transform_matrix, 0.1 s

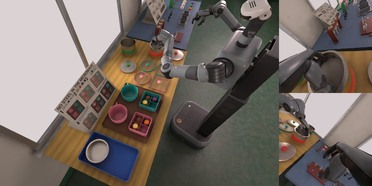R 468 -419 236, 24 8 -97, 91 34 25, 26, tips 17 17 123, 26 76 125, 6 43 74, -13 41 66. L 655 -86 98, 1 -1 -100, -89 46 -1, 53, tips 17 1 124, 28 -93 125, 6 -44 75, -13 -41 66. Base. Camera 60 906 1026, 35 -43 -83, -78 -62 -1
right matrix: -0.353 0.906 0.235 0.468 0.936 0.344 0.079 -0.419 -0.009 0.248 -0.969 0.236; gripper: 0.026; thumb: 0.017 0.017 0.123; index: 0.026 0.076 0.125; middle: 0.006 0.043 0.074; ring: -0.013 0.041 0.066
left matrix: -0.456 -0.890 0.006 0.655 -0.890 0.456 -0.007 -0.086 0.003 -0.008 -1.000 0.098; gripper: 0.053; thumb: 0.017 0.001 0.124; index: 0.028 -0.093 0.125; middle: 0.006 -0.044 0.075; ring: -0.013 -0.041 0.066
base: 0.000 0.000 0.000

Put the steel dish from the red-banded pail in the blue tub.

right ring: -0.013 0.041 0.067
left matrix: -0.455 -0.890 0.006 0.655 -0.890 0.455 -0.007 -0.086 0.003 -0.009 -1.000 0.099; gripper: 0.061; thumb: 0.015 0.013 0.122; index: 0.028 -0.096 0.125
